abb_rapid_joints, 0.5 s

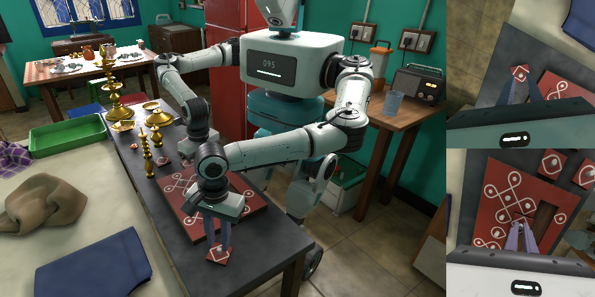R joints 90 14 -98 88 -90 82 -14, 457 -19 54, 0 0 -100, -100 3 0, 12. L joints 85 25 -89 60 -93 87 -125, 596 201 53, 0 0 -100, 34 -94 0, 30. Torso joints 331. Base. Camera 885 550 634, -57 -62 -55, -71 70 -5
T_ROB_R: MoveAbsJ [90.2,14.5,-98.0,88.4,-89.6,82.0,-14.4], vmax, fine, tool0;
T_ROB_R: g_MoveTo 11.9;
T_ROB_L: MoveAbsJ [84.9,24.9,-89.1,59.5,-93.5,86.8,-125.2], vmax, fine, tool0;
T_ROB_L: g_MoveTo 29.7;
Set_torso [331.3];
Set_base [0.0,0.0,0.0];

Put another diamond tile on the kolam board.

T_ROB_R: MoveAbsJ [89.0,14.4,-98.9,87.9,-90.7,80.9,-15.1], vmax, fine, tool0;
T_ROB_R: g_MoveTo 8.9;
T_ROB_L: MoveAbsJ [83.5,24.6,-89.5,58.9,-94.1,85.1,-125.5], vmax, fine, tool0;
